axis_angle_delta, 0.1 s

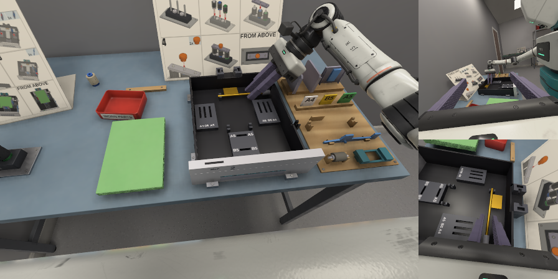R 601 -192 17, -1 57 -82, 100 2 0, 24. L 369 343 294, 34 -94 0, -94 -34 -5, 128. Base. Head -6 56. Camera 141 -7 444, 56 -5 -83, -10 -100 0

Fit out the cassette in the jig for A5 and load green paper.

right position: 0.0 0.0 0.0
left position: 3.6 1.0 -0.7; rotation: -0.50 0.87 0.00 4.3
